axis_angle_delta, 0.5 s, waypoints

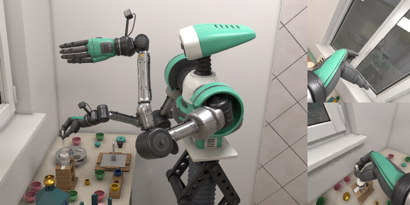R 572 -214 268, 67 22 -71, 36 -93 6, 3, tips 15 36 124, 23 53 125, 6 56 125, -10 43 56, -22 42 51. L 500 121 765, 71 -66 -23, -70 -71 -11, 96, tips 15 12 123, 21 -106 124, 4 -106 125, -13 -107 122, -28 -104 102. Base. Camera 511 1447 1108, -19 -90 -38, -98 20 3

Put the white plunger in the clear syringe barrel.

right position: 0.0 -0.1 -1.4; rotation: 0.55 -0.84 -0.05 0.3; gripper: 0.0; thumb: -0.1 0.7 -0.2; index: 0.0 -0.1 0.0; middle: 0.0 -0.4 -0.2; ring: 0.0 0.0 0.0; little: 0.0 0.0 0.0
left position: 0.0 0.0 0.0; rotation: -0.11 0.90 0.41 0.3
base: 0.0 0.0 0.0
